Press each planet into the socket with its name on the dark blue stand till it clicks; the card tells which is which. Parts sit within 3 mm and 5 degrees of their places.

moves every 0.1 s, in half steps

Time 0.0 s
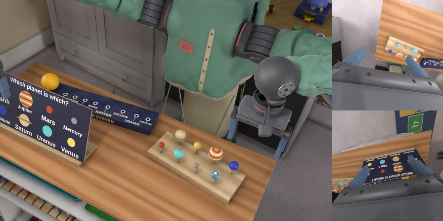C545 R387673442500600500412500547110e377638564 L564671396500600500412500547110e681638439

R503498500 L503500500500500500460
L499504506500508500460
L493512511500518500460
L486522518500528500460
L478532527500534500460
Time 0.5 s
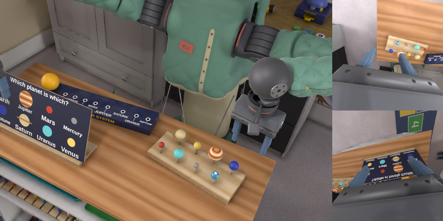C545 R386673442500600500412500547110e377638564 L561674399501600500420500560055e680639438

L475538533501536502467
L473538534501536502500e480494488
L475538533500536500500
L473538534498536501500
L473540531498536501500
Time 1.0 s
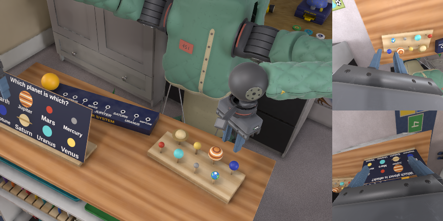C545 R386673442500600500412500547110e377638564 L553685408500600500445500584033e677640435

L475542533500536500500
L475540533501536502500e469496483
L475540530501536502500e469496483
L476542531500538500500e468496482
L477542528500536500500
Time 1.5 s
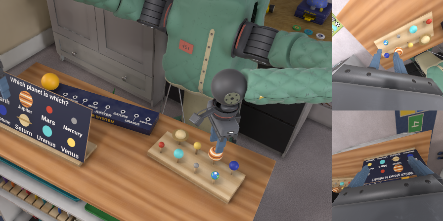C545 R386673442500600500412500547110e377638564 L545696417501600500478500598033e672642431

L477544528501536502500
L478546527501536502500
L480548526500536500500
L481550525500538500500e466502479
L486548518500536500500e471502482
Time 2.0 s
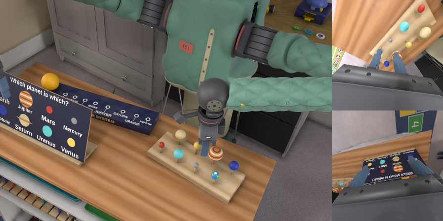C545 R387673442500600500412500547110e377638564 L539708423501600500509500600033e666645425

L491544515501536502500
L496534508501530502500
L500522503498520501500
L502512503498512501500
hold
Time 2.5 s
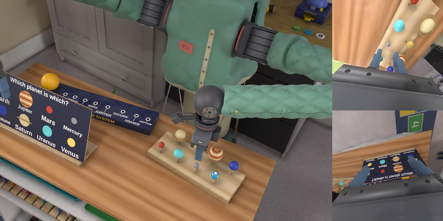C545 R387673442500600500412500547110e377638564 L537716425500600500533500594033e664649423

hold
L502500499500500500500
hold
L503506500
L498530501
L496558501e472508484
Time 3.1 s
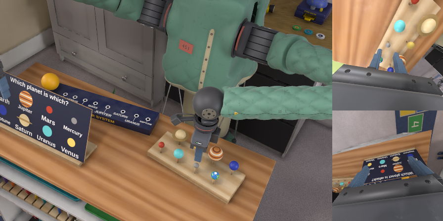C545 R387673442500600500412500547110e377638564 L537719425500600500533500594033e663650422

L497576502e470516481
L500576503e475520481
L501558502e476512486
R504498502 L503534500500500500500e481506489
L503512500
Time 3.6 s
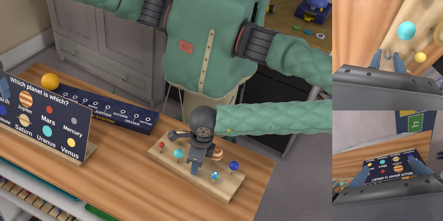C545 R387673442500600500412500547110e377638564 L536736425500600500533500594033e660655419

L503504500
hold
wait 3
L504500502
L506500501
hold
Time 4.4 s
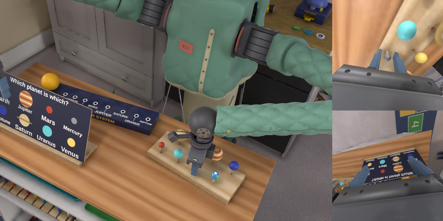C545 R387673442500600500412500547110e377638564 L536736425500600500533500594033e661656419

hold
L501500502500500500467
hold
hold
hold
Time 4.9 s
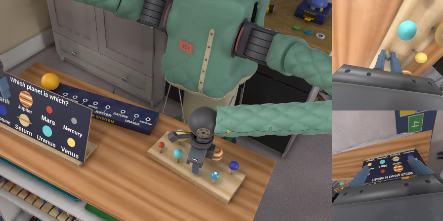C545 R387673442500600500412500547110e377638564 L536736425500600500533500594016e660656419

hold
L503482500
L503456500
L491432507e482462504
L473414521e463446501
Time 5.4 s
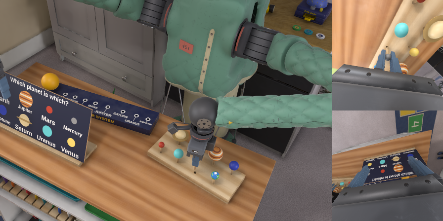C545 R387673442500600500412500547110e377638564 L535725426500600500533500594014e661652420

L450418537e437440494
L431436549e413442487
L420452557e396444485
L418462561e391448487
L415470564e385452489
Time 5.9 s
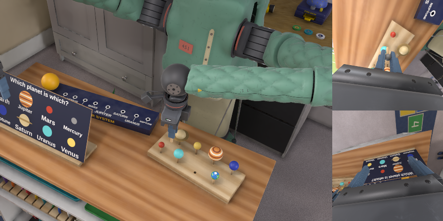C545 R386674442500600500412500547110e377638564 L514710441501600500533500594014e640638418

L417478562e383456493
L414482565e376458498
L411486565e374462502
L409490566e370468505
L411494567e371472510
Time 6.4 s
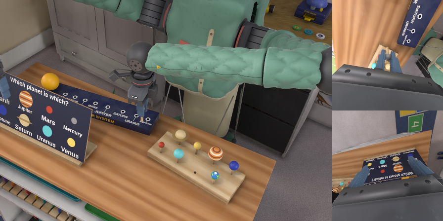C545 R386674442500600500412500547110e377638564 L489706458501600500533500594014e611628418

L411496565e370476515
L411498565e370482518
L412502566e369486524
L414506565e373490529
L411506565e373494533
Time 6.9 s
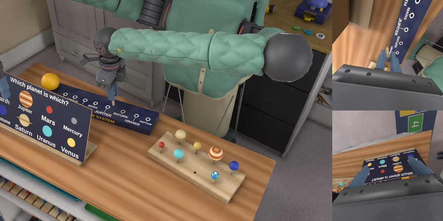C545 R386674442500600500412500547110e377637564 L464707476501600500533500594014e580623423

L411508565e373500539
L414512562e377504540
L414516565e378508545
L415518564500502503500e380514548
L415522564e381520552
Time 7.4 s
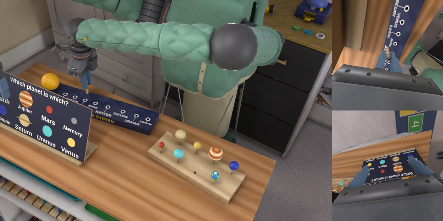C545 R386674442500600500412500547110e377637564 L441710492501600500534500594014e551624433

L415528564e381526555
L418532561e386530559
L426538555e392536557
L439542548e405538551
L459538532e428534538
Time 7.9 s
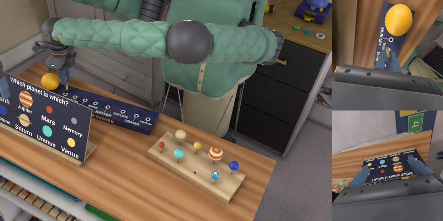C545 R386674442500600500412500547110e377637564 L419720508501600500534500594014e526630446

L482530516e451530525
L497516505e467522516
hold
hold
hold
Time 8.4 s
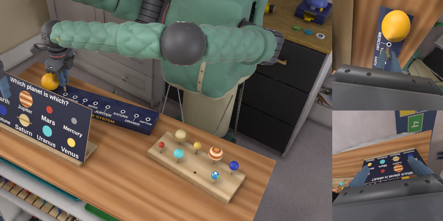C545 R387673442500600500412500547110e377636564 L416724510500600500534500594014e523632447

hold
hold
hold
L502502499
L502502499
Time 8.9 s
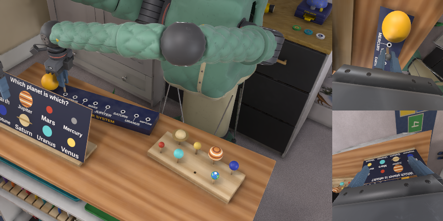C545 R386674442500600500412500547110e377637564 L416725510500600500534500594014e523633447

hold
hold
L504498502
L501502507
L499506511
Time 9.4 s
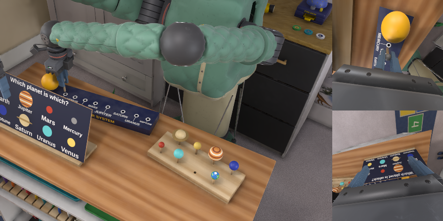C545 R387673442500600500412500547110e377637564 L416725511500600500534500594014e522633447

L499506508
hold
hold
hold
hold
hold
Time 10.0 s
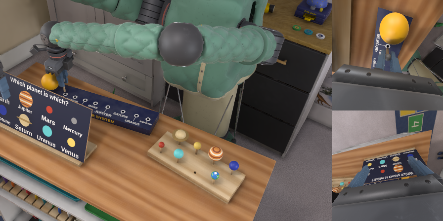C545 R386674442500600500412500547110e377637564 L415726511500600500534500594014e521633448

L504498502
L506498501
L506498501
hold
hold
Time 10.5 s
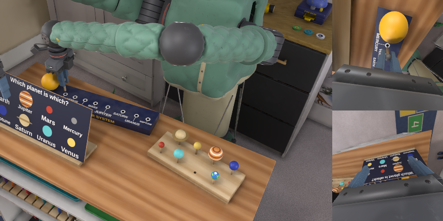C545 R387673442500600500412500547110e377637564 L416725511500600500534500594014e522633448

L501512502
L501524502
L503528500
L503524500e473522514
L504526502e471520515
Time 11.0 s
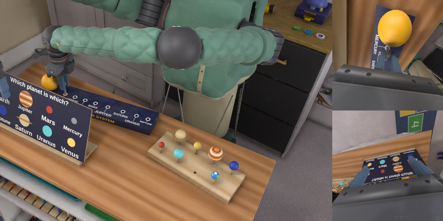C545 R386673442500600500412500547110e377637564 L416730511500600500534500594014e520636448

L504526502e470524513
L504526502e471526512
L503526500e471528512
L503528500e471528512
hold
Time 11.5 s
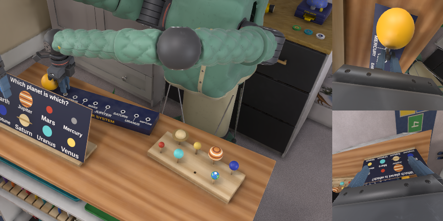C545 R387673442500600500412500547110e377637564 L416734512499600500534501594014e519637448

hold
hold
L503512500
L504498502
L504494502
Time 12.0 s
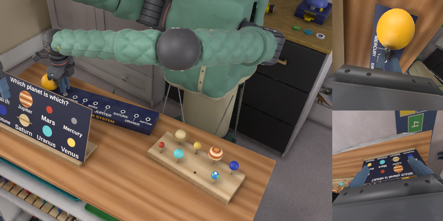C545 R386674442500600500412500547110e377638563 L415734511500600500534500594014e519638448

hold
hold
hold
L507494502500500500528
hold
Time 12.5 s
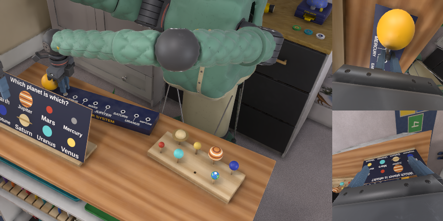C545 R386673442500600500412500547110e377637564 L416734512500600501534499594014e520637447

L504494499
hold
hold
hold
L500500500
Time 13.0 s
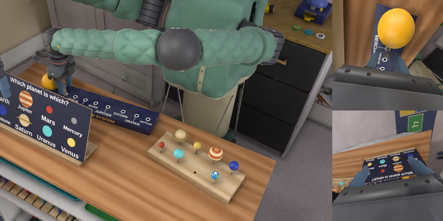C545 R387673442500600500412500547110e377637564 L416733512500600501534499594042e520637447

L500480500
L506458498e492486516
L530440487
L557434473
L582444459e555476470
